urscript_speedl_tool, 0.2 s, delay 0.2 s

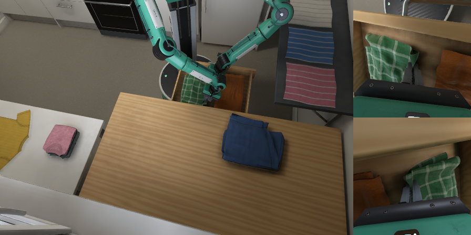R 63 1270 723, -39 92 -4, -89 -37 26, 4. L 110 1273 899, -36 93 9, 90 37 -22, 3. Base. Camera 1984, -9 90 43, 100 9 0

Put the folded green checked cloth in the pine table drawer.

speedl(in_tool([0.004, 0.000, 0.001, -0.01, -0.02, 0.04]), a=5) # right
rq_move(189) # right
speedl(in_tool([-0.002, 0.001, -0.001, -0.01, 0.04, -0.01]), a=5) # left
rq_move(190) # left
set_base([0.000, 0.000, 0.00])
